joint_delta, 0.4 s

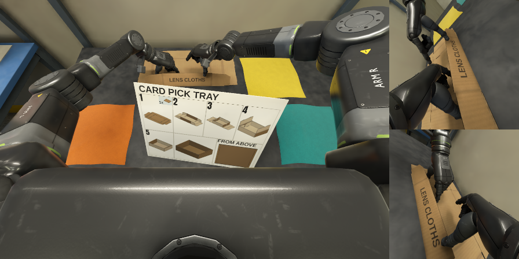R joints 91 20 -120 72 90 -13 11, 602 -7 67, 14 15 -98, 66 72 21, 69, tips 15 -9 123, 16 106 124, 6 43 74, -10 41 66, -21 39 60. L joints 67 26 -74 53 102 -56 -71, 600 133 15, 14 0 -99, -16 99 -2, 66, tips 15 10 122, 15 -98 126, 6 -44 75, -10 -40 66, -22 -39 60. Torso joints 326. Base. Head 0 66. Camera 60 0 573, 39 0 -92, 0 -100 0

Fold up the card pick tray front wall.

R487499509488513503474498t499502500i500500500m500500499r500500500l500500500 L519511505513498475516496t503499501i502505501m500500500r500499500l500500500 B500500500
